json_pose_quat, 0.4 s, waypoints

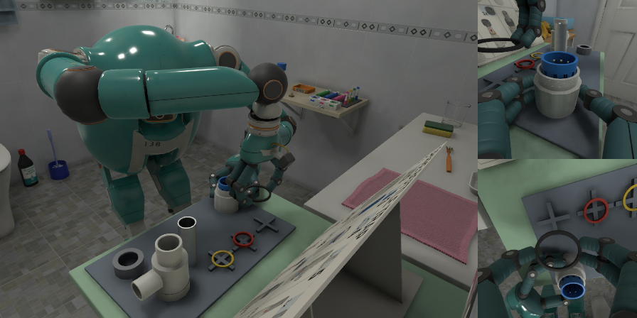R 560 3 876, -1 1 -100, 1 -100 -1, 53, tips 0 -35 136, 12 34 136, -12 35 136. L 478 -14 832, 53 -82 -20, -84 -55 1, 50, tips 0 33 145, 12 -34 146, -12 -34 146. Camera 966 -380 1254, -69 55 -47, 61 79 4
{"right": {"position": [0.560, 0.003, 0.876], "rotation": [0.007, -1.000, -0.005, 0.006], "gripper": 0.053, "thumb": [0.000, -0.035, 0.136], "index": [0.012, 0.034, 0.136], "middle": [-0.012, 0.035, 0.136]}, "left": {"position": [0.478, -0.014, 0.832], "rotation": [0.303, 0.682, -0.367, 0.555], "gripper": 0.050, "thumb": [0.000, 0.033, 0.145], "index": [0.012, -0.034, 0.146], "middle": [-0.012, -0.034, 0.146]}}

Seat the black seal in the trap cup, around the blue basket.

{"right": {"position": [0.523, -0.007, 0.894], "rotation": [0.008, -0.987, -0.163, 0.006], "gripper": 0.038, "thumb": [0.000, -0.031, 0.134], "index": [0.012, 0.031, 0.136], "middle": [-0.012, 0.031, 0.135]}, "left": {"position": [0.478, -0.014, 0.829], "rotation": [0.303, 0.684, -0.367, 0.553], "gripper": 0.036, "thumb": [0.000, 0.000, 0.132], "index": [0.012, -0.006, 0.138], "middle": [-0.012, -0.006, 0.138]}}
